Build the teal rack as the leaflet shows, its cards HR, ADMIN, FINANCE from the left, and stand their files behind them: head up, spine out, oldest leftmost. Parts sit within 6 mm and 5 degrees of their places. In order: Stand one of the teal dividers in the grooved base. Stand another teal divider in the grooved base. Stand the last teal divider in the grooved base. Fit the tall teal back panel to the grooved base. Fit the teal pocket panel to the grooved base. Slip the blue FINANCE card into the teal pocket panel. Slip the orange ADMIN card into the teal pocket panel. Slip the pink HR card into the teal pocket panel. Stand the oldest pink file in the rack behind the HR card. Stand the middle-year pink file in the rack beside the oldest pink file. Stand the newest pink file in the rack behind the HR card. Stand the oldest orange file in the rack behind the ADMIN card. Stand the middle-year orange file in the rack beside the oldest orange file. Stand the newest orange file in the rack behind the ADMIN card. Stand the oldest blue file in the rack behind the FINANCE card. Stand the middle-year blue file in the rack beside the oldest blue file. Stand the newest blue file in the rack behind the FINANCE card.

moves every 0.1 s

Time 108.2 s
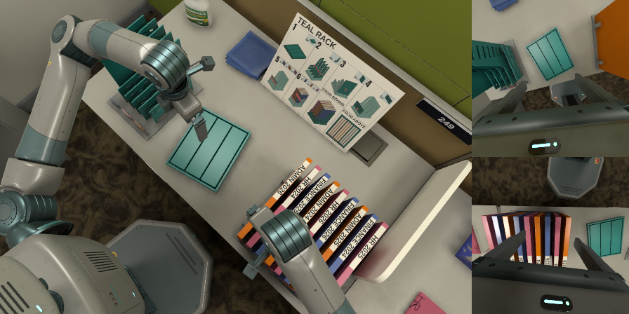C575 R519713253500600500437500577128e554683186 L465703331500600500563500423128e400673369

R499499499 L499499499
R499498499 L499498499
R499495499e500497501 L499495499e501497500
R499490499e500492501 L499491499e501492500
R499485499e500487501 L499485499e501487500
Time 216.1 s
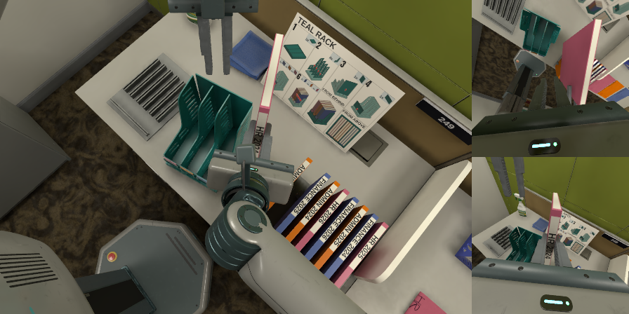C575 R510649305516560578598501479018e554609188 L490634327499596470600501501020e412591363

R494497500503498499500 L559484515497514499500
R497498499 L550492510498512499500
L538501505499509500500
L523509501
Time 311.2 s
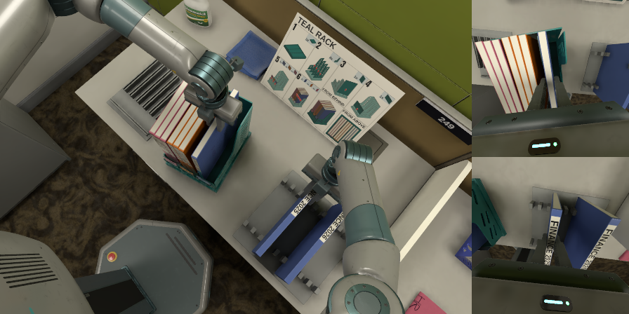C575 R550738282482596481573500431017e543632222 L484708329498600501587503450022e412623367

hold
hold
hold
hold
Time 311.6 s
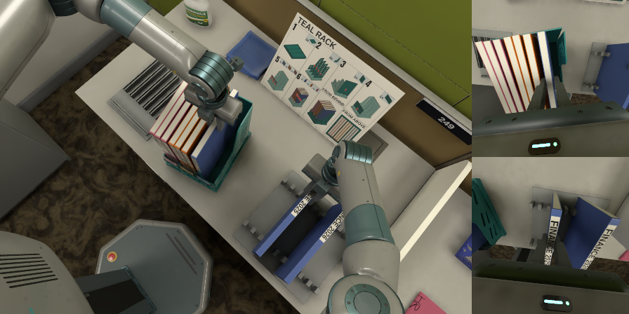C575 R550738282482596481573500432018e543632222 L484708329497600501587503450022e412623367

hold
hold
hold
hold
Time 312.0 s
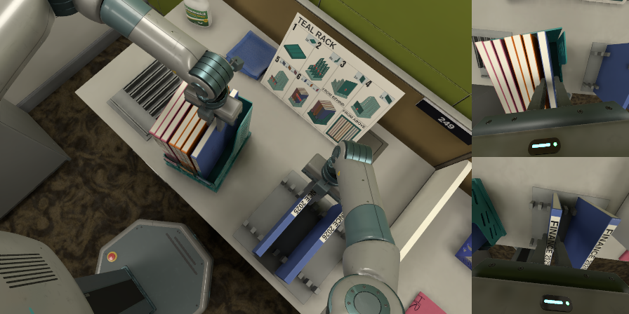C575 R550738282482597481573500432018e543632222 L484708329497600501587503450022e412623367

R499490499 L500492499
R499479498501500499500 L500482499
R497460496504500496500e510467485 L502465500499498500500
R494444494507500493500e514450473 L503451501498497501500e500487501
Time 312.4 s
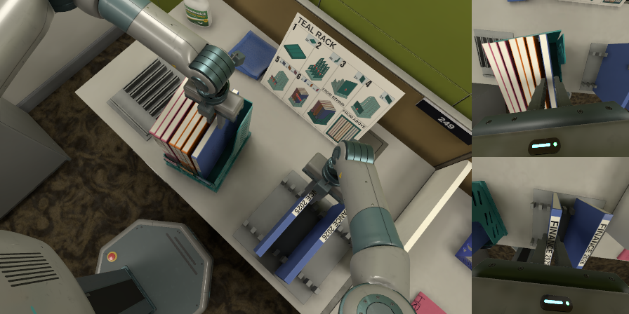C575 R550731282486598484573500431018e545627219 L485702329497600500587503451022e412621367

R492431491510500490500e514440464 L506440502496495502500e502472499
R491426490512500489500e511439459 L507436502494494503500e503468498
R491426489513500489500e507441458 L509433503493493503500
R491426490513500488500 L510432503492493503500
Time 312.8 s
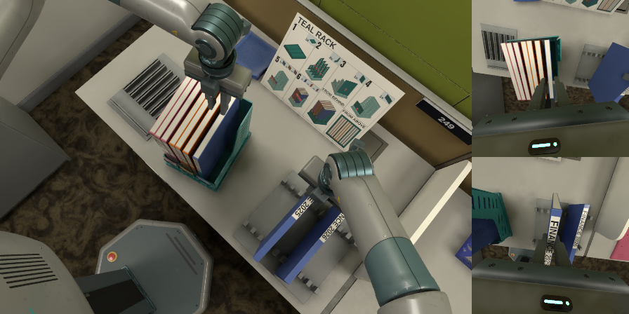C575 R547708279501600500573500431018e550605204 L487681330495600494590502457022e412611367

R491426490513500488500 L511432504492492503500
R490426490512500489500 L511433504493492502500
R490426491512500489500 L510433504493493502500
R490425491512500489500e491458464 L510433504493493502500
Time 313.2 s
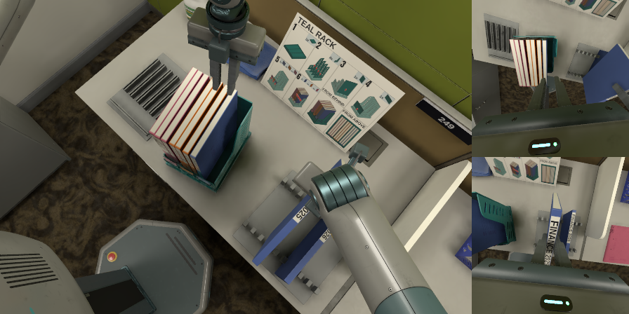C575 R545687277513598514573500431018e549588189 L491661332493599485593501464022e414601365

R490425491512500489500e488458465 L510432504492493502500
R490425491512500489500e487462465 L510433503492493502500
R489427493512499489500e487467467 L510433504493492502500
R486431496513498489500e487471471 L510434503493492501500e516465481
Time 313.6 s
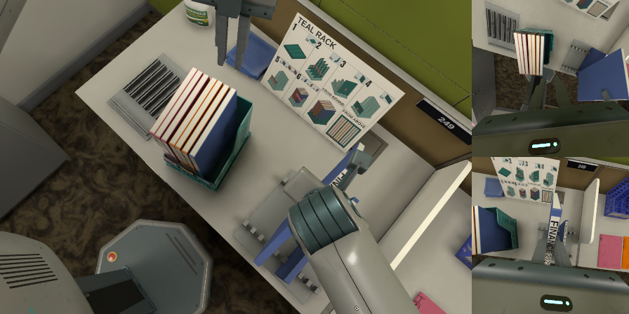C575 R542659274528591529573500432018e545574177 L496636333492596475596501474022e417592361

R475444507514494490500e489478483 L510437503493493501500e514462479
R464459519514489491500e492485497 L509444502494494501500e515467479
R453472531514485492500e496492512 L506462501495495501500
R447480538513482493500e498496522 L503481498
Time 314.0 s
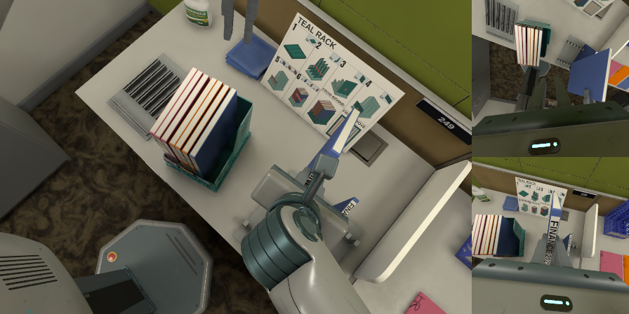C575 R531646281533581548581502441018e542568173 L499619334493594467598500480022e421581355

R443484541513481493500e499500528 L500498497498498500500
R442485541513480493500e500502531 L499506496
R440484541514480493500e500504534 L498507496
R441484539514480493500e500506536
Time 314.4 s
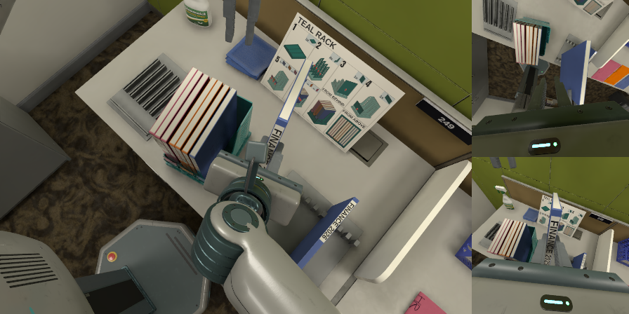C575 R514642293527572564591503459018e541568183 L499620333494594466598500481022e421581355

R444485536513482494500e500509536
R450487532512484495500e500510533
R462489524509487496500
R474492516506491497500
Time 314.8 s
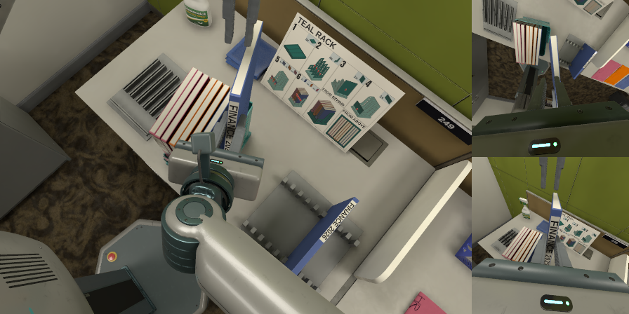C575 R498638305518560578597501477018e541570194 L499621333494594466598500481022e421581355

R486494508504495498500
hold
hold
hold
hold
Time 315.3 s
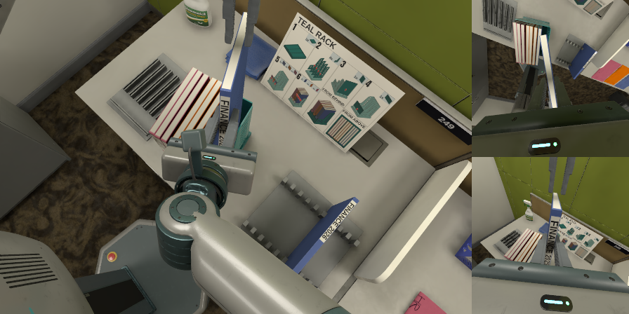C575 R494637307515558580598500482018e541571197 L499621333494594466598500481022e421581355

hold
R499498499502500499500 L498506496500500500508
L497512494
L497516493
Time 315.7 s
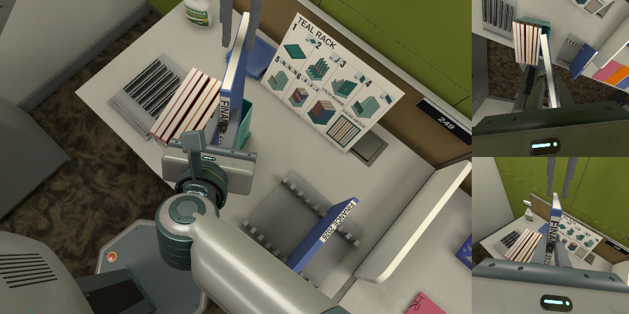C575 R494637307515558580598500482018e541571197 L499623332493594466598500481030e421582356

L497514493
L497509495
L498505496
hold
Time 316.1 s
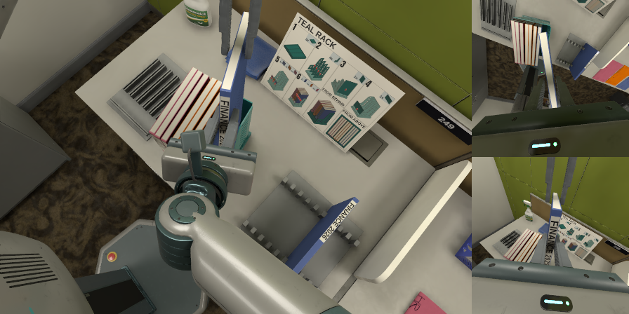C575 R494637307515558580598500482018e541571197 L498627331494594466598500481030e420584357

hold
hold
L499499499500500500470
hold
hold
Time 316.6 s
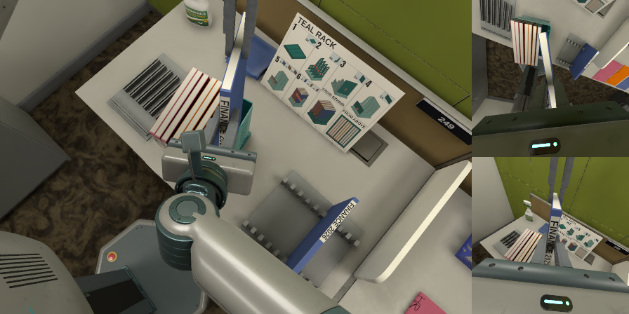C575 R494637307515558580598500482018e541571197 L499627331494594466598500481017e420585357

hold
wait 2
R499498499500500500515
R499498499500500500506
hold
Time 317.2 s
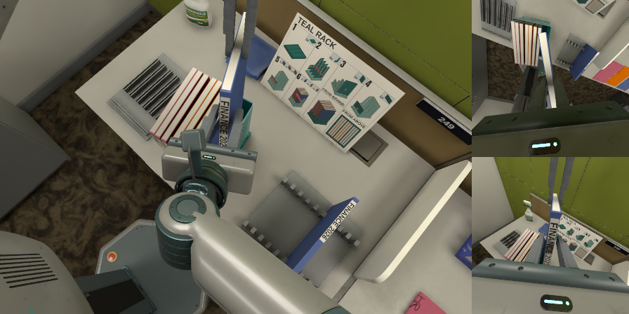C575 R495637307515558580598500482024e541571197 L499628331494594467598500481018e420585357

hold
hold
hold
R498497495
R497492488
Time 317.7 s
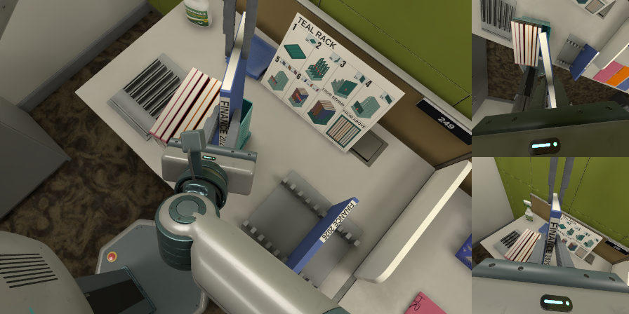C575 R494637307515558580598500482024e541571196 L498627331494594467598500481018e420584357

R495484477e498489479
R493475465e495481466
R494477461499501500500e494479463 L497498496500501500500
R501487465497502501500e496486466 L496500495502502499500
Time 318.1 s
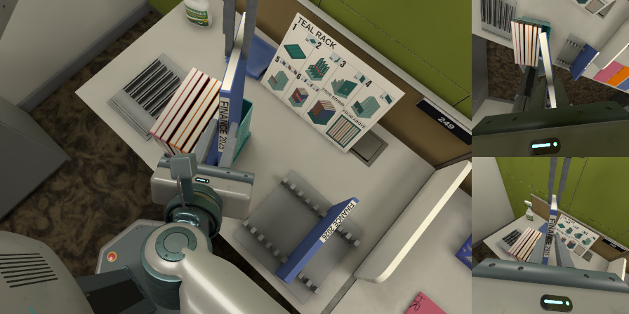C575 R493630296516558580598500481024e540565187 L498627331494594467598500481018e420584357

R513508473492504502500e501497476 L494504494505505499500
R528529480487506504500e505506484 L492508494508509498500
R539544484483508505500e507511491 L489512492511512497500
R545553483481509506500e508514495 L488514490513514496500
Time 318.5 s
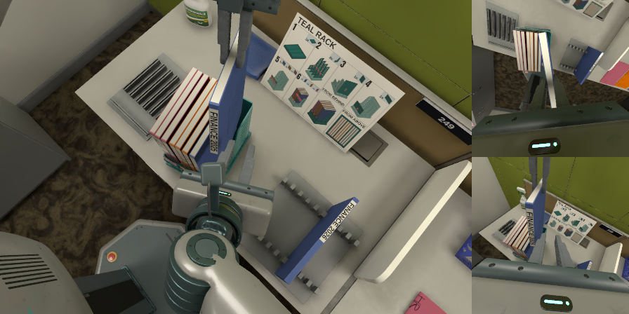C575 R503640290518570569597501474024e540565180 L496631329494598479596500471018e418583358

R547555482480510506500e508514500 L486514488513515495500
R546556480480510506500e508515503 L486513487513515495500
R546556480479510506500 L486513489511513495500
R546556481480510507500 L486513493509511496500
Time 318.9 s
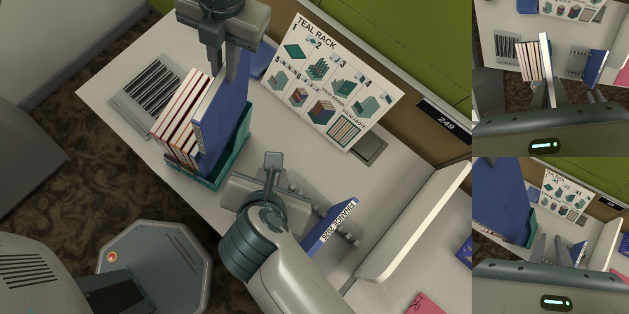C575 R519659284518585549593501464024e543570180 L492637325499600496590499455018e415582359

R546555482480510508500 L486511498506508497500
R546555482480510508500e510523514 L487508501
R545555481481510509500e509525518 L489505502
R544554481481510509500
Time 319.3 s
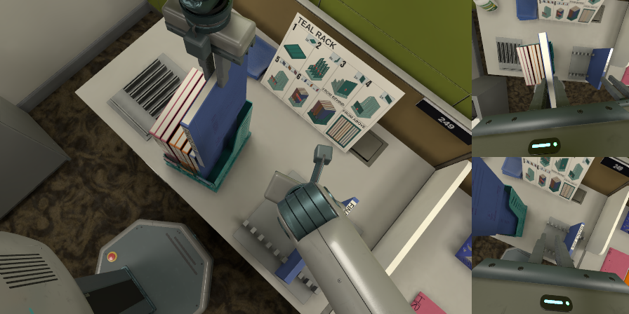C575 R532675279514594529589501454024e546578184 L489640326501600500587499451018e411583361

R544553481482510510500 L495499500501500500500
R544553480482510510500 L498498499501500500500
R544553481482510511500
R543553481483510512500
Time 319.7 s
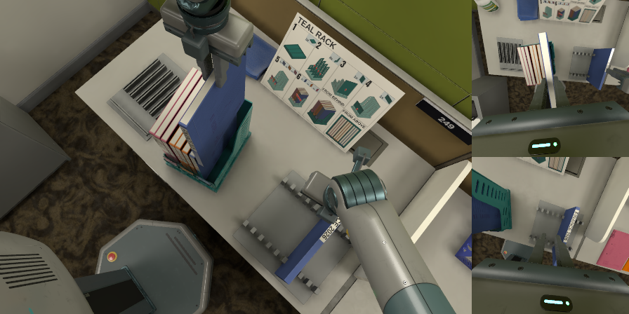C575 R550696272502600505582501443024e550590190 L488640326500600501587500451018e411583361

R543552482483510512500
R543552482484510512500
R539550484485509511500
R532548486487507509500
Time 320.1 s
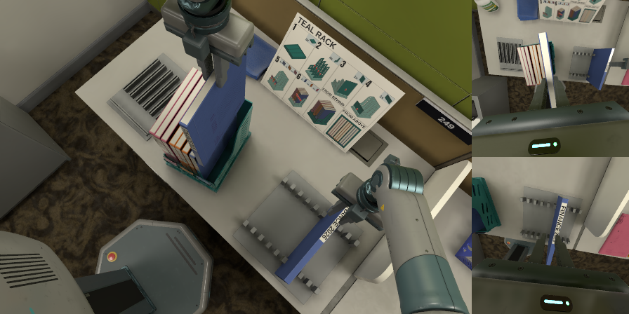C575 R563711267489599488576501435024e551607200 L488640326500600501587500451018e411583361

R522541490491505506500
R511531494495503503500
R504520497
hold
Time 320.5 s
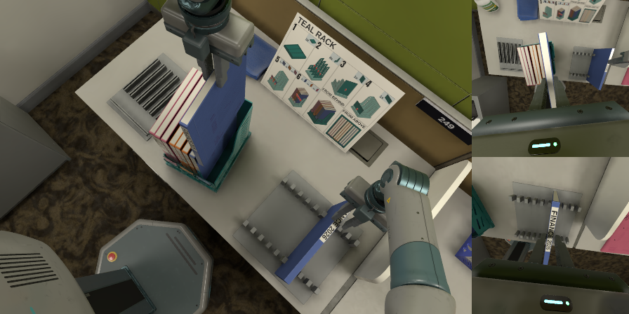C575 R568724265481596481573500431024e550619207 L488640326500600501587500451018e411583361

hold
hold
hold
hold
R499499499
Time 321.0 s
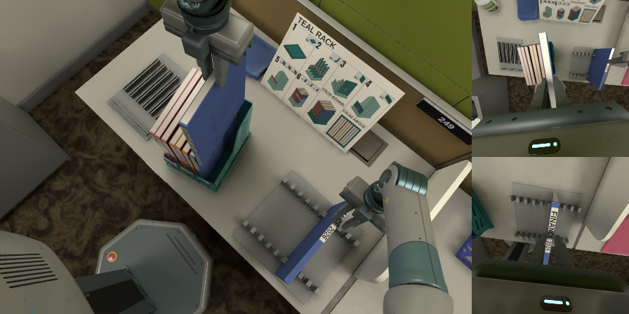C575 R569725265482597481573500431024e550619208 L488640326500600501587500451018e411583361

L498497499
L498496499
hold
hold
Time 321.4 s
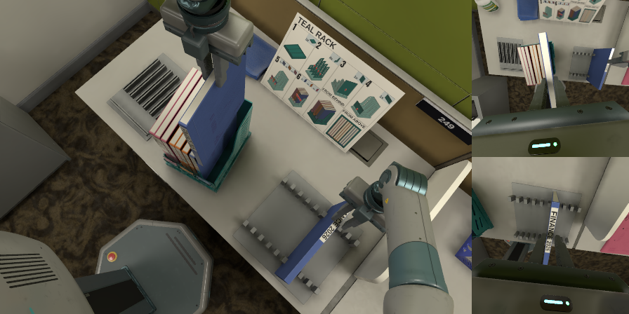C575 R569725265482597481573500431024e550619207 L488640326500600501587500451018e411583361

hold
R499505500 L498505499
R499513500 L498516499
R498525500e495519513 L499534499500500501500e504517504
R498532499 L500549500e507524505
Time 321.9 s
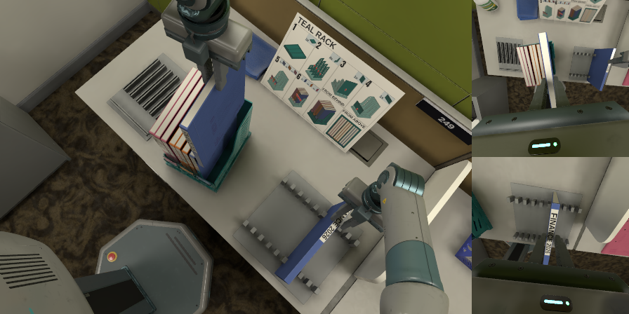C575 R569729265482597481573500431024e549622209 L488645326501600501587500451018e411585362

R498531499 L500559500
R499524499 L500565500501500502500
R499513499 L500567499
L500568498
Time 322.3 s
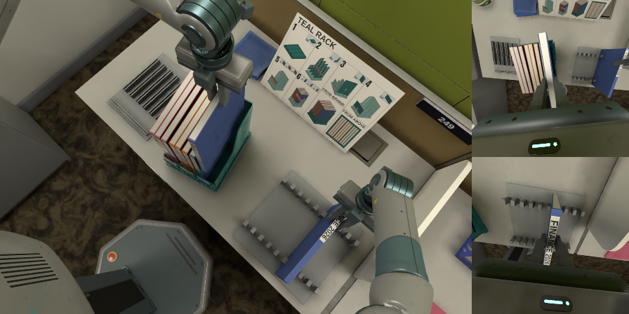C575 R568738265482596481573500431024e548628211 L488667326499600502587501451018e413596364

L501567497500500502500e515536500
R499499499 L502566497501500503500
L502562497
L501556498501500502500
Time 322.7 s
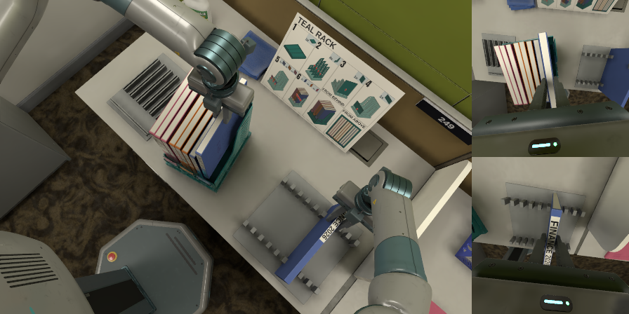C575 R569738265482597481573500431024e548628211 L489690326497600503587504451018e418608364

L499547498
L498539499
L497528500
L496519501
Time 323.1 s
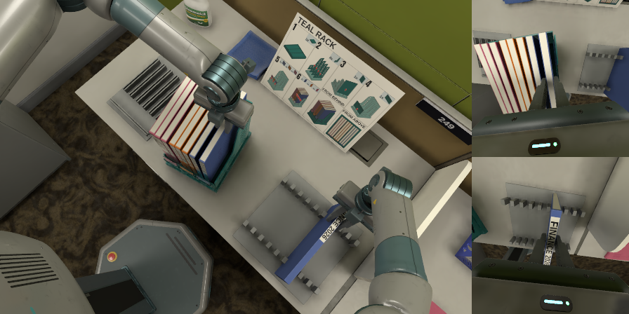C575 R569738265482597481573500431024e548628211 L490705326496600503587505451018e420617364

L496509501500500500500
hold
L498499499500500500500
hold
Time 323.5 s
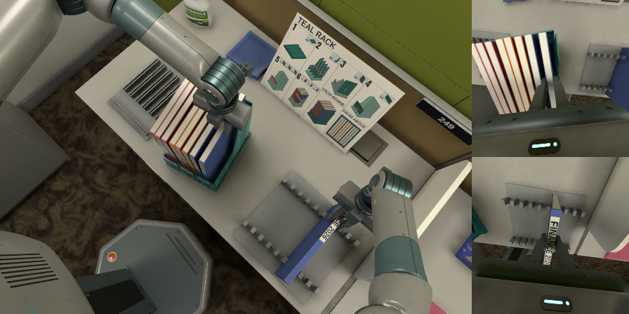C575 R569738265482597481573500431024e548628211 L489708326497600502587504450018e419619364

hold
R498499499500500500476 L499498499500500500515
L499498499500500500504
hold
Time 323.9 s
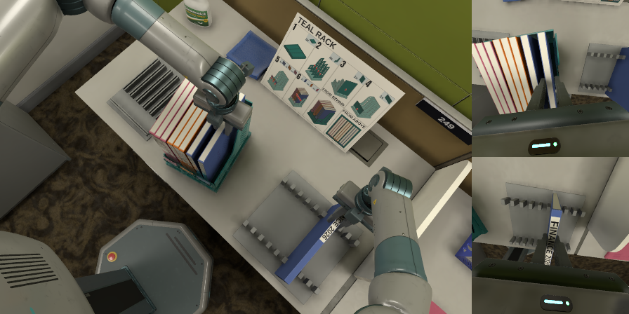C575 R569738265482597481573500431017e548628211 L489708326497600502587504450024e419619364

hold
hold
hold
hold
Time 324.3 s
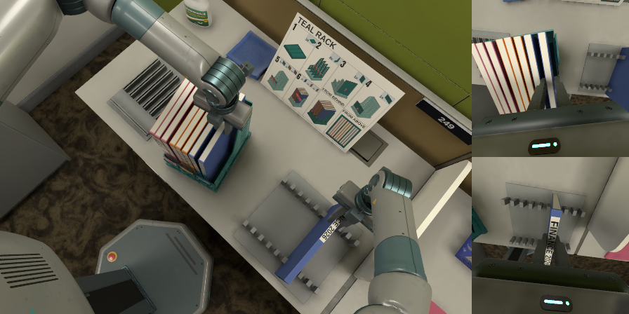C575 R569738265482597481573500431018e548628211 L489708326496600502587504450022e419619364

hold
L498500500
hold
hold
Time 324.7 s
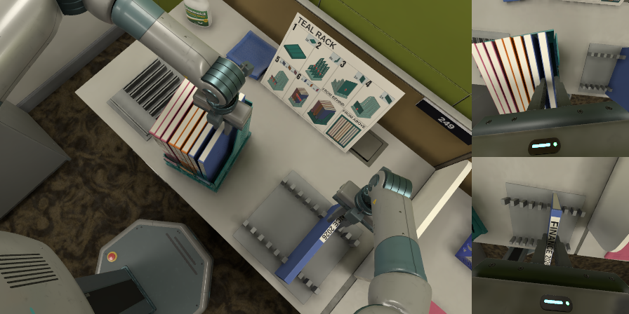C575 R568738265482597481573500431018e548628211 L489708326496600502587504450022e419619364

hold
hold
hold
R499490499e500502499 L499491499
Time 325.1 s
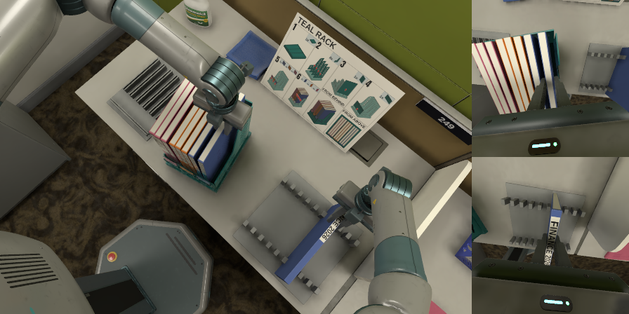C575 R568738265482597481573500431018e548628211 L489708326496600502587504450022e419619364

R499479499501500499500e503495490 L500481499
R498460497504500496500 L507464497498498500500
R496443495507500493500 L513450495496496501500
R494431494511500490500 L521441494494494502500
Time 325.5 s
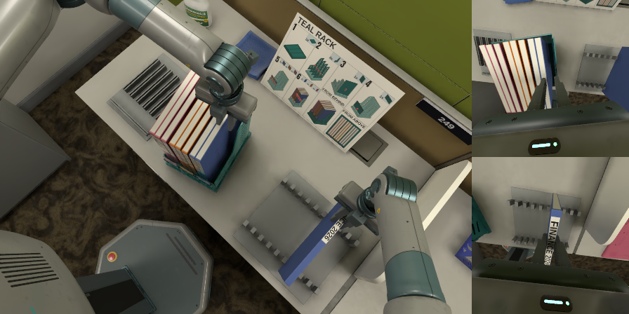C575 R568726264489599488573499431018e551620203 L492696325496600500588503453022e419614364

R493425493512500489500 L526437492493493503500
R493424492513500488500 L529436492492492503500e523472484
R493425493513500488500 L531436492492492503500
R493425493513500488500 L531435493491491502500
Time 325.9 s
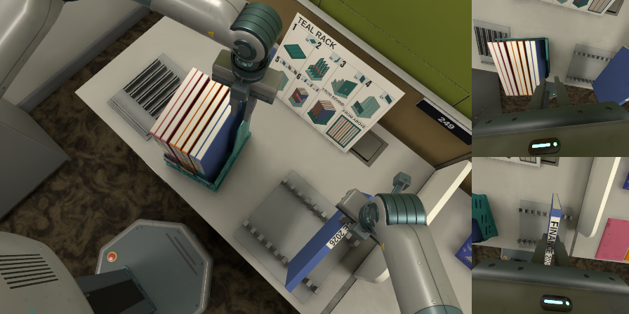C575 R567705263503600502573499431018e553601184 L501678323493599491591503460022e425604360

R492425494513500489500e492459456 L531435493491491502500
R492424494512500489500e490463458 L530436492491491502500
R492424494512500489500e488465459 L530436493492492502500
R492424494512500489500e488472460 L530436492492492501500
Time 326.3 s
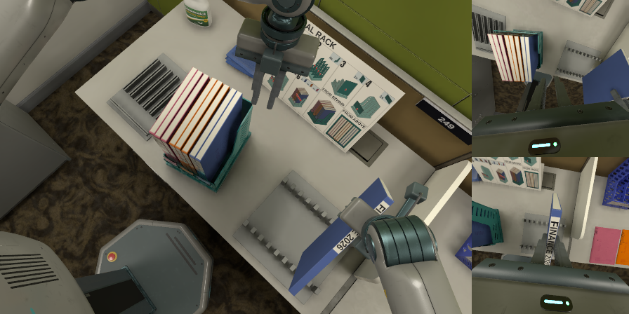C575 R565677260519596519573499431018e550588168 L513654321492597479595502470022e434596352

R492425495513499489500e486473461 L530436493492492501500
R491428496513499489500 L529438493492492500500
R488434500513498489500 L526444493492493500500
R478450509513494490500 L520461492494494500500
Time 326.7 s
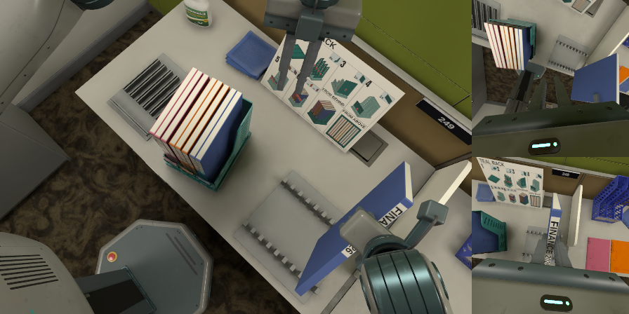C575 R563657259529590532573500432018e545580154 L522636319493595470597500478022e443589342

R468467520513489491500 L513480493496496500500
R458484530513485492500e501503499 L506498493
R453493536514482493500e503505507 L501507495499499500500
R449498538514481494500 L498508497
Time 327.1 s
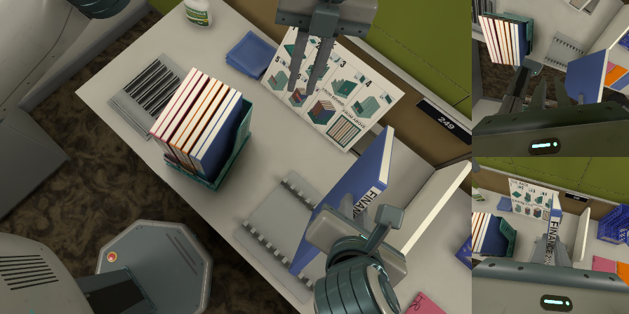C575 R550649269532579553584502446018e544580151 L526632316493594466598500481022e447588338

R447499538514480494500
R447500537513480493500e510516519
R447500536513480493500e510517523
R450500535513481494500e510519524 L497499499
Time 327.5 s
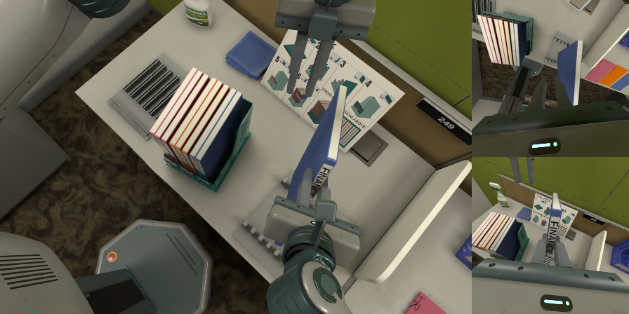C575 R533649282524566571594502467018e547585156 L526633316493594466598500481022e447588338

R454500531511483495500e510520523
R464499524509487496500e508517518
R476498516506492497500
R486498509504495498500
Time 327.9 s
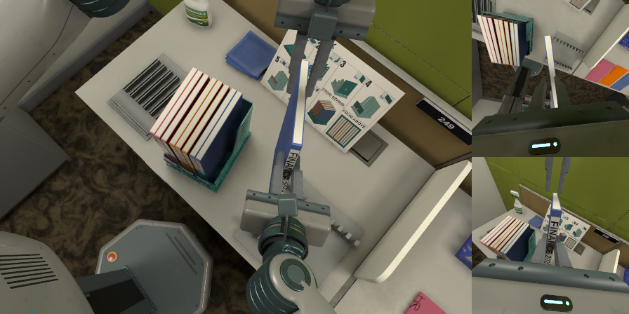C575 R522650290516559579598501480018e550590163 L526633316493594466598500481022e447588338

R493498503
hold
hold
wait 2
R498497501502500499500 L497499501
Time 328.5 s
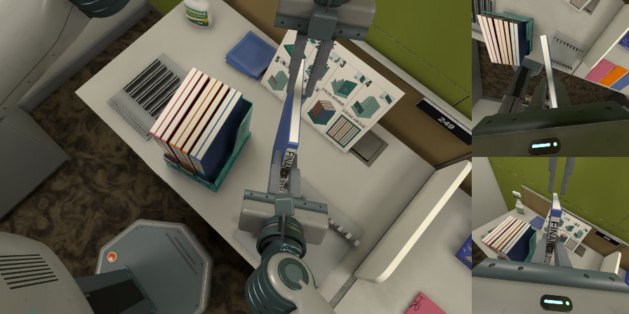C575 R522650290515558580598500482018e550590164 L526633316493594466598500481022e447588338

R497497502
hold
L497499500
hold
hold
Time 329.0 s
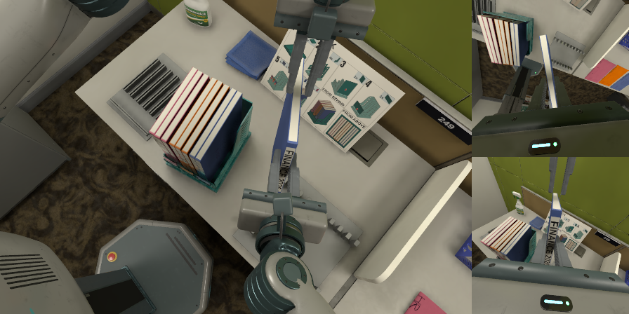C575 R521650291515558580598500482018e550591164 L526633316493594466598500481022e447588338

L496506497500499500508
L495513495500499499500
L495517494
R498498500 L496515494
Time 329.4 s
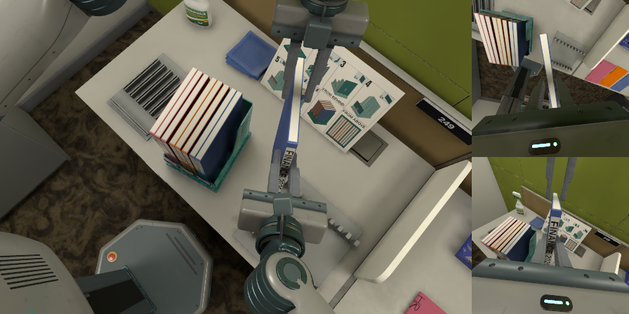C575 R521650291515558580598500482018e550591164 L525637315494594466598500482030e445590341

L497509496
L497504497
hold
hold
hold
